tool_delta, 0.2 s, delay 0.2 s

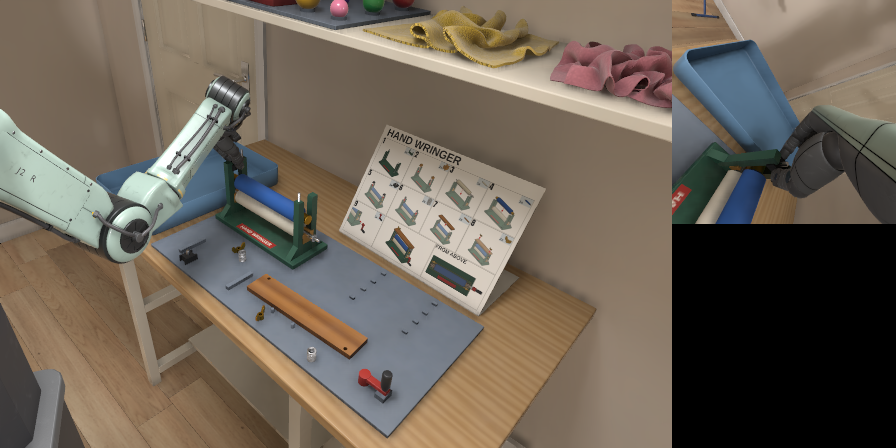R -223 541 1058, 31 89 33, -71 -1 71, 8, tips 20 38 148, 21 75 150, 8 54 76, -14 51 67. Base. Camera 713, 3 56 83, 100 -6 0

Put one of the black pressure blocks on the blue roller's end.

R507500513500500500492t501512496i502487496m500499501r500500501 B500500500
